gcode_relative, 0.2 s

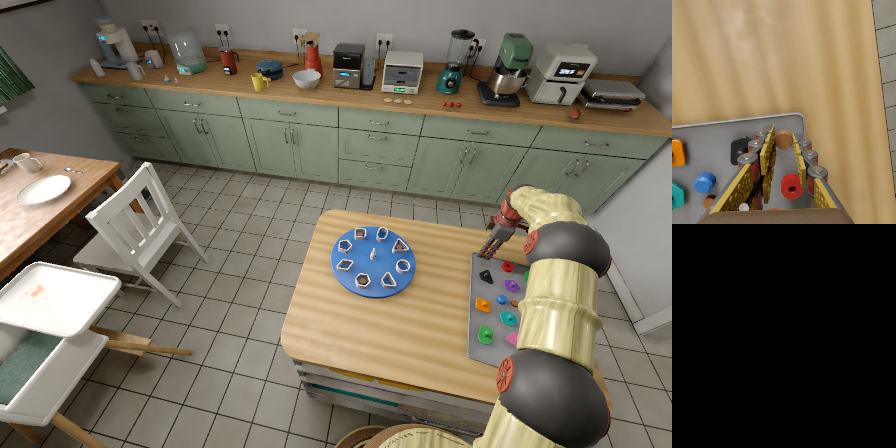R 810 -108 73, 1 0 -100, 100 -7 1, 22. Base. Camera 57 215 916, 62 22 -75, 33 -94 0

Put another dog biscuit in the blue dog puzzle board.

G91 G1 X-7.7 Y28.0 Z31.4 A-0.1 B0.3 C-1.5 S20.0
